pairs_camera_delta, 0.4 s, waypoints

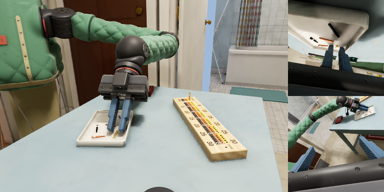R -521 -170 448, 86 21 46, 23 65 -72, 110. L -60 66 453, -14 88 -46, 98 4 -20, 15. Camera 1038, -3 -94 -35

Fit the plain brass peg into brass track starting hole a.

R: position x=+0 y=+0 z=+0 rotation rx=+0.0 ry=+0.0 rz=-0.1 | L: position x=+0 y=+0 z=+0 rotation rx=+0.3 ry=+0.3 rz=-0.3 grip=-15
